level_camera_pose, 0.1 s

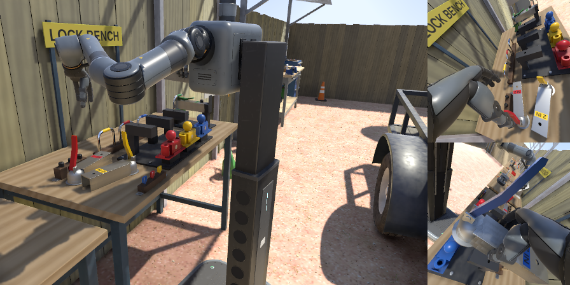R -134 206 1726, 0 100 -1, -46 -1 -89, 52, tips 18 12 124, 27 80 125, 6 81 125, -16 81 122. L -473 247 1147, 0 100 -1, 21 -1 -98, 88, tips 17 6 123, 28 -99 125, 6 -99 125, -17 -99 121. Base. Camera 1437, 1 33 95, 100 -3 0
R466552682500600499454499411052t500500500i500500500m500500500r500500500 L382562537500600499521499402088t500500500i500500500m500500500r500500500 B500500500

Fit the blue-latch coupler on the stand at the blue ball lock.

R466551681500600499454499411037t503535492i500480496m500489497r498496500 L382562537500600500521500402088m500501500r500501500 B504500452
